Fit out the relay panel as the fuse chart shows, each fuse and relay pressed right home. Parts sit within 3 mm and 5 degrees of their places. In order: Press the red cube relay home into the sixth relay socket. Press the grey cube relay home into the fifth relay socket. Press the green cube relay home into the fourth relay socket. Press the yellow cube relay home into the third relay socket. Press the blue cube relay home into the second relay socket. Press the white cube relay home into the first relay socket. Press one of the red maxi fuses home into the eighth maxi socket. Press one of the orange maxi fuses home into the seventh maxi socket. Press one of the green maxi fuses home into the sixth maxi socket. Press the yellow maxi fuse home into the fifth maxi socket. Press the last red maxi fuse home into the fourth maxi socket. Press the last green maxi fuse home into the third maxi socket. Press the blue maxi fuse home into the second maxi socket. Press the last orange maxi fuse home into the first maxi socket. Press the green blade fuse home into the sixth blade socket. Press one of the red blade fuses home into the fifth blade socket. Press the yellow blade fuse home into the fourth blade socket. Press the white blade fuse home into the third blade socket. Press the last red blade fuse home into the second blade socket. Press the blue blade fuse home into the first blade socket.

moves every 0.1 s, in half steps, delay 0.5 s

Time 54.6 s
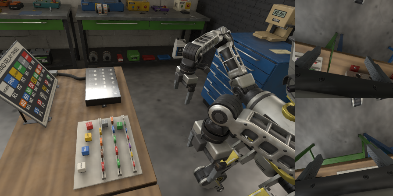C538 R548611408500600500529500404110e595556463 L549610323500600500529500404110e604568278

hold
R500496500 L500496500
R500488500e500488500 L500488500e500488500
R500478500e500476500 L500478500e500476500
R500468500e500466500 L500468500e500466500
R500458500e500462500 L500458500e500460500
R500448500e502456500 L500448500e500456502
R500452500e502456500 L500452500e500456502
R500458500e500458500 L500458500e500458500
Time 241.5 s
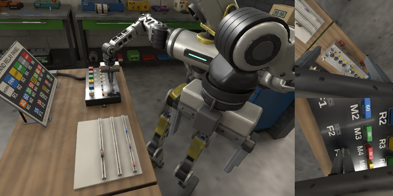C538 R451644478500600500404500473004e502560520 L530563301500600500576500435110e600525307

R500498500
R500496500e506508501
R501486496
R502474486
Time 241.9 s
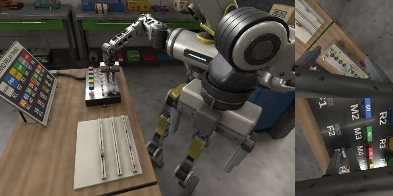C538 R451644478500600500404500473020e502560520 L530563301500600500576500435110e600525307

R508476455
R516482417
R520488390e428508478
R525494378e408512463
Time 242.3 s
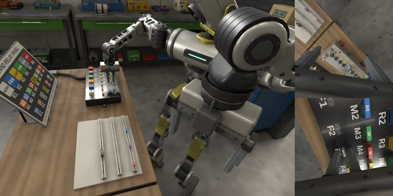C538 R451643478500600500404500473020e503560520 L530563301500600500576500435110e600525307

R528500373e392508448
R530500373
R532500373
R534500374
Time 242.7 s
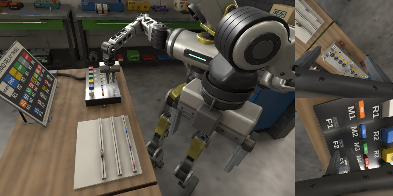C538 R454638465500600500404500473020e498560519 L530563301500600500576500435110e600525307

R538500376
R540500376
R540500376e437482348
R542500377
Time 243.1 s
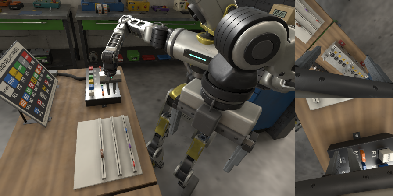C538 R460638436500600501404500473020e474561507 L530563301500600500576500435110e600525307

R546498377
R550498378
R550500378
R549500380e523504370
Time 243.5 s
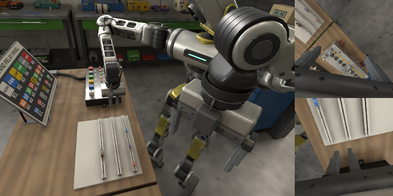C538 R469638409500600501404500473020e451557477 L530563301500600500576500435110e600525307

R551500382e532502377
R553500384
R551508394
R543514407
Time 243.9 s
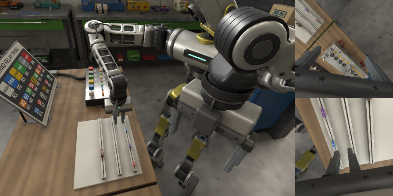C538 R477638385500600501404500473020e445556443 L530563301500600500576500435110e600525307

R534524430
R523530453
R510530475
R501522490
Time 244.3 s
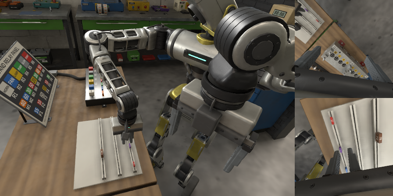C538 R491638356500600501404500473020e452558415 L530563301500600500576500435110e600525307

R501512496
hold
hold
hold
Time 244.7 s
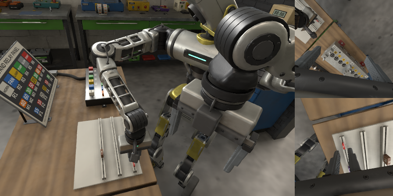C538 R497643343500600501404501473020e462563400 L530563301500600500576500435110e600525307

hold
R498508500
R498518500
R500522500
R500518500
R500512500
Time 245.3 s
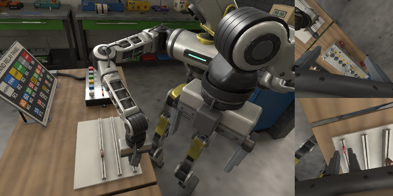C538 R498646341500600500404500473020e463565399 L530563301500600500576500435110e600525307

R500508500
hold
hold
R500500500500500500480
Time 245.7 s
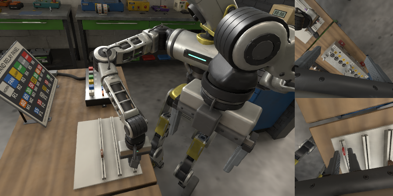C538 R498649341500600500404500473020e464567399 L530563301500600500576500435110e600525307

hold
hold
hold
hold
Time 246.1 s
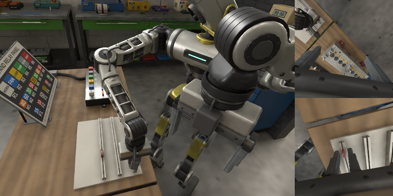C538 R498651341500600500404500473020e464568398 L530563301500600500576500435110e600525307

hold
R500486500
R497470504
R487452518
R476440539
R462450569
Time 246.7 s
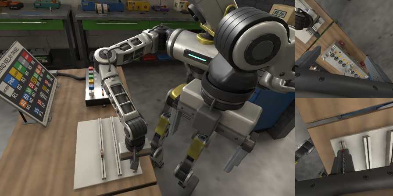C538 R498651341500600500404500473004e464568398 L530563301500600500576500435110e600525307

R448468596e443464591
R444486607
R446496610
R446500611
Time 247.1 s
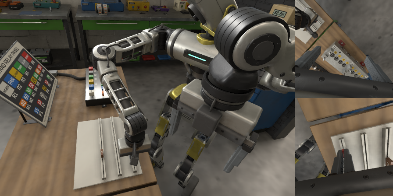C538 R497645343500600500404500473004e462564401 L530563301500600500576500435110e600525307

R447502614
R451502614e488492630
R455502615e502494630
R457502615e515500639
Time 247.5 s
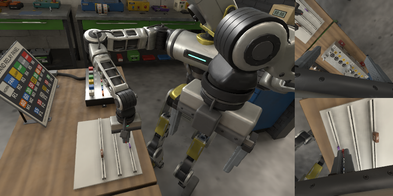C538 R488637359500600499404500473004e450557419 L530563301500600500576500435110e600525308

R459502615
R463502618
R465500618
R467500619e590522634
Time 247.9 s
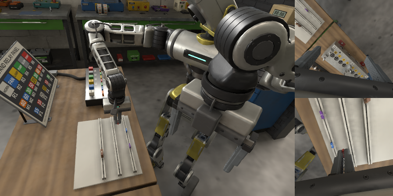C538 R476637384500600500404500473004e445555447 L530563301500600500576500435110e600525307

R469500621e606526624
R473500619e616526607
R477502616
R481504606
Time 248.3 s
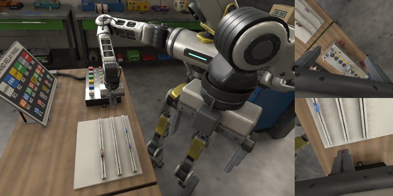C538 R466637413500600500404500473004e452557479 L530563301500600500576500435110e600524307

R485506595
R489510575
R492512555e544500516
R494514531
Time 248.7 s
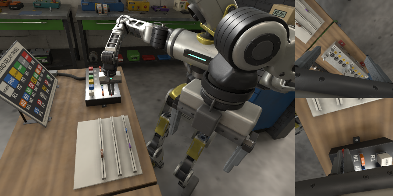C538 R459637439500600499404500473004e475562507 L530563301500600500576500435110e600525307

R498516514
hold
R500502500
hold
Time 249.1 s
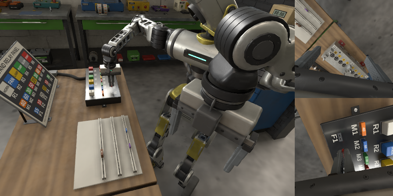C538 R456638460500600500404500473004e494561517 L530563301500600500576500435110e600525307

hold
R500504498
R500508498
R498510500
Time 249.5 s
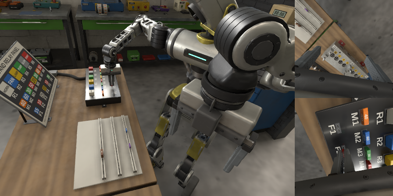C538 R455641465500600500404500473004e497562518 L530563301500600500576500435110e600524307

R498508500
R500510500
R500514500
R500518500
R500518500
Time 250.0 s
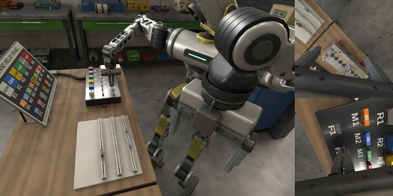C538 R455642464500600500404500473004e496562518 L530563301500600500576500435110e600525307

hold
hold
R500506500
R500502500
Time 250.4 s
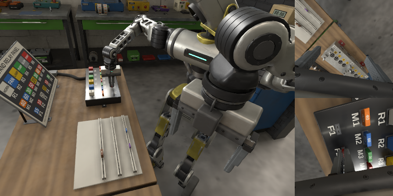C538 R455643464500600500404500473004e495562518 L530563301500600500576500435110e600524307

hold
hold
R500502500500500500516
R500500500
hold
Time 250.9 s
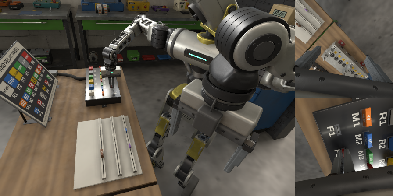C538 R455644464500600500404500473004e495562518 L530563301500600500576500435110e600525307

hold
R500498500
R500496500
R500484498
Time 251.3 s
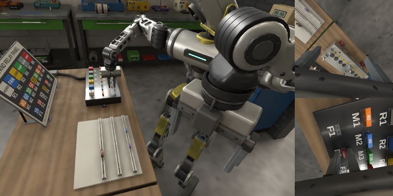C538 R455644464500600500404500473020e495562518 L530563301500600500576500435110e600525307

R502474488e504508501
R507476452
R510482417
R515490391
R523496378
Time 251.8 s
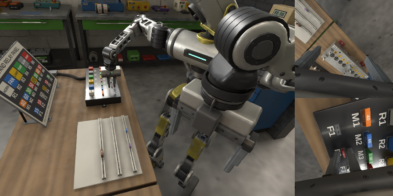C538 R455643464500600500404500473020e495562518 L530563301500600500576500435110e600524307

R532496375
R538498376
R544500377
R549502380
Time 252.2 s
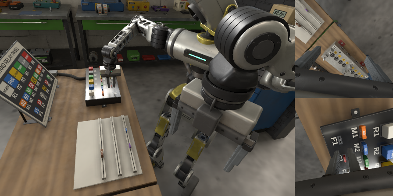C538 R456638454500600500404500473020e488562515 L530563301500600500576500435110e600525307

R555500383
R560502387
R559508399
R553514413
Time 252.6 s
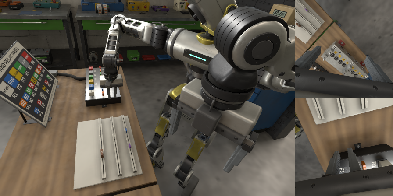C538 R463638427500600501404500473020e462559494 L530563301500600500576500435110e600525307

R542524435e499512409
R531530456
R516528476498500500500
R505520491
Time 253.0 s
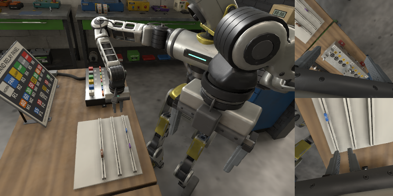C538 R475638401500600501404500473020e446557461 L530563301500600500576500435110e600525307

R500512498
hold
hold
hold
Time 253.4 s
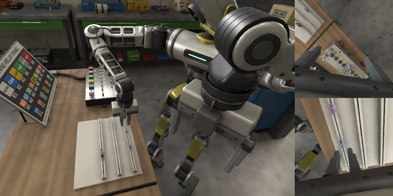C538 R485643386500600501404500473020e445560439 L530563301500600500576500435110e600525307

R502508500
R502516500
R502520500
R500520500
